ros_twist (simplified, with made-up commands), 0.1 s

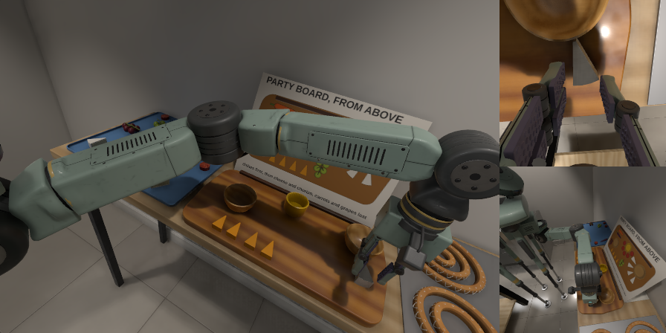R 346 -607 75, 0 0 -100, -43 -90 0, 33. Base. Camera 83 -346 435, 81 1 -58, 13 -98 16

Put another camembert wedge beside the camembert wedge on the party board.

twist: {linear: {x: 0.049, y: 0.147, z: 0.052}, angular: {x: -0.01, y: -0.01, z: 0.23}}
gripper: {position: 0.033}
cmd_vel: {linear: {x: 0.000, y: 0.000}, angular: {z: 0.00}}
